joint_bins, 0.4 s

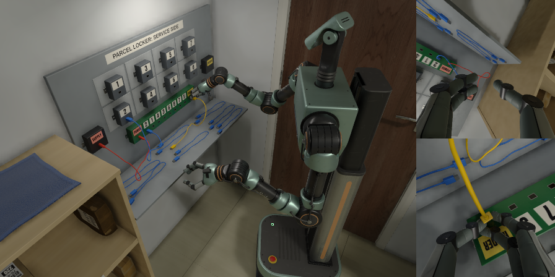R joints 25 26 103 15 -81 -42, 656 -399 991, 72 -17 -68, 54 75 39, 0, tips 0 -7 142, 12 16 147, -12 -5 139. L joints -6 6 132 13 -60 -68, 551 214 979, 90 -17 -40, -1 91 -41, 26, tips 0 22 145, 12 -22 147, -12 -21 146. Torso joints 681. Base. Camera 281 1025 1849, 16 -76 -62, -98 -17 -5

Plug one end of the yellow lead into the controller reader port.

113 136 156 132 117 140 0 128 128 128 128 128 128 128 128 128 126 130 130 129 129 130 54 128 128 128 128 128 128 128 128 128 128 128 128 128
